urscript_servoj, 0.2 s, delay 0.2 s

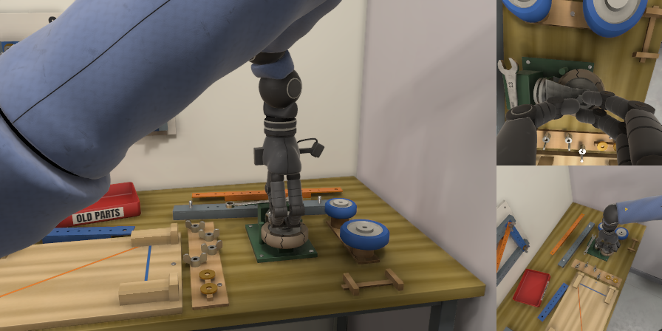R joints 15 128 -31 122 -60 25 -60, 413 -701 70, -1 0 -100, -99 13 1, 0, tips 0 -11 158, 15 13 160, -15 5 158. Torso joints 467. Base. Camera -316 -415 434, 91 -28 -30, -30 -95 -2
servoj([0.2575, 2.2421, -0.5400, 2.1247, -1.0518, 0.4332, -1.0475])
rq_move(255)
set_thumb([0.000, -0.011, 0.158])
set_index([0.015, 0.013, 0.160])
set_middle([-0.015, 0.005, 0.158])
set_torso([0.467])
set_base([0.000, 0.000, 0.0000])

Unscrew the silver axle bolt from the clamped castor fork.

servoj([0.2327, 2.2934, -0.5822, 2.1294, -0.9654, 0.4549, -1.8327])
rq_move(254)
set_thumb([0.000, -0.009, 0.157])
set_index([0.015, 0.011, 0.159])
set_middle([-0.015, 0.008, 0.158])
set_base([0.000, 0.000, -0.0001])
